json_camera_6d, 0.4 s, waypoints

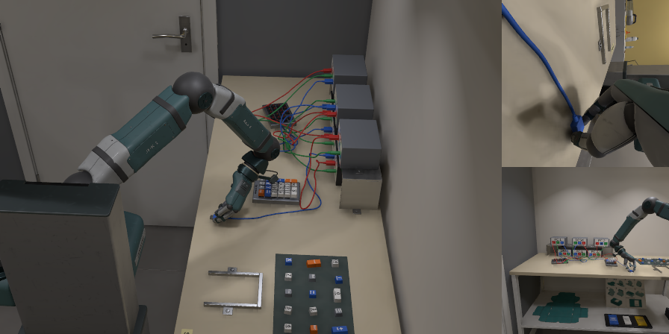R -94 137 1768, -65 55 53, -14 59 -79, 3, tips 15 35 123, 15 63 124, 7 44 68. Base. Camera 1184, 0 -80 -60
{"arm": {"position": [-0.094, 0.137, 1.768], "rotation": [0.750, 0.587, 0.304, -0.144, 0.593, -0.792], "gripper": 0.003, "thumb": [0.015, 0.035, 0.123], "index": [0.015, 0.063, 0.124], "middle": [0.007, 0.044, 0.068]}, "base": [0.000, 0.000, 0.000]}

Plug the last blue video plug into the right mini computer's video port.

{"arm": {"position": [-0.090, 0.138, 1.770], "rotation": [0.751, 0.586, 0.305, -0.147, 0.598, -0.788], "gripper": 0.000, "thumb": [0.015, 0.036, 0.123], "index": [0.016, 0.059, 0.124], "middle": [0.007, 0.044, 0.064]}, "base": [0.000, 0.000, -0.001]}
